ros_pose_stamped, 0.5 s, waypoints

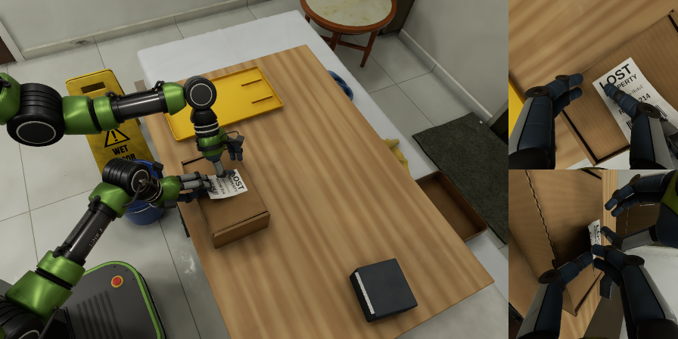R 542 -4 945, 89 -5 -46, 46 -2 89, 0, tips 0 -8 144, 12 6 146, -12 5 147. L 638 30 941, 39 -16 -91, -66 -74 -15, 30, tips 0 24 145, 12 -23 147, -12 -24 147. Base. Camera 401 -456 1775, 28 45 -85, 88 -48 4
right_pose: {position: {x: 0.5416, y: -0.0045, z: 0.9448}, orientation: {x: 0.621, y: 0.588, z: 0.357, w: 0.376}}
right_gripper: {position: 0.0000}
right_thumb: {thumb_x: 0.0000, thumb_y: -0.0077, thumb_z: 0.1445}
right_index: {index_x: 0.0115, index_y: 0.0055, index_z: 0.1465}
right_middle: {middle_x: -0.0115, middle_y: 0.0051, middle_z: 0.1468}
left_pose: {position: {x: 0.6382, y: 0.0296, z: 0.9408}, orientation: {x: 0.906, y: -0.363, z: 0.216, w: 0.004}}
left_gripper: {position: 0.0304}
left_thumb: {thumb_x: 0.0000, thumb_y: 0.0243, thumb_z: 0.1454}
left_index: {index_x: 0.0115, index_y: -0.0229, index_z: 0.1467}
left_middle: {middle_x: -0.0115, middle_y: -0.0236, middle_z: 0.1467}
base: {forward: 0.0000, left: 0.0000, turn_left: 0.000}

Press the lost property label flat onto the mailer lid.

right_pose: {position: {x: 0.5448, y: -0.0046, z: 0.9380}, orientation: {x: 0.634, y: 0.602, z: 0.334, w: 0.353}}
right_thumb: {thumb_x: 0.0000, thumb_y: -0.0088, thumb_z: 0.1446}
right_index: {index_x: 0.0115, index_y: 0.0064, index_z: 0.1465}
right_middle: {middle_x: -0.0115, middle_y: 0.0063, middle_z: 0.1469}
left_pose: {position: {x: 0.6375, y: 0.0245, z: 0.9195}, orientation: {x: 0.906, y: -0.363, z: 0.217, w: 0.005}}
left_gripper: {position: 0.0308}
left_thumb: {thumb_x: 0.0000, thumb_y: 0.0243, thumb_z: 0.1453}
left_index: {index_x: 0.0115, index_y: -0.0230, index_z: 0.1467}
left_middle: {middle_x: -0.0115, middle_y: -0.0232, middle_z: 0.1466}
base: {forward: -0.0001, left: -0.0001, turn_left: 0.000}
